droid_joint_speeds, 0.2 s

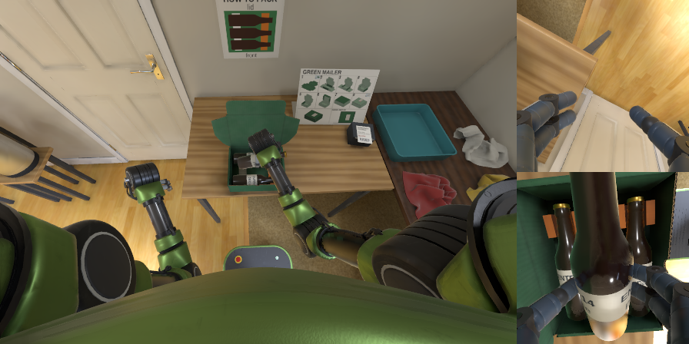R joints -26 10 97 -17 -71 -154, 551 -10 150, 0 -1 -100, -100 0 0, 50, tips 0 -32 144, 12 35 146, -12 35 147. L joints 23 -10 122 -33 -96 -92, 399 418 156, 29 -3 -96, -39 91 -15, 58, tips 0 38 146, 12 -37 147, -12 -37 147. Torso joints 725. Base. Camera 96 27 912, 45 -3 -89, -4 -100 2

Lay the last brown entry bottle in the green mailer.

[0.12, -0.13, -0.22, 0.23, 0.47, 0.06, 0.72, 0.000, -0.006, 0.003, 0.000, 0.000, 0.000, 0.000, 0.000, 0.000, 0.00, 0.00, 0.00, 0.00, 0.00, 0.00, 0.54, 0.000, 0.000, 0.000, 0.000, 0.000, 0.000, 0.000, 0.000, 0.000, 0.000, 0.000, 0.000, 0.00]
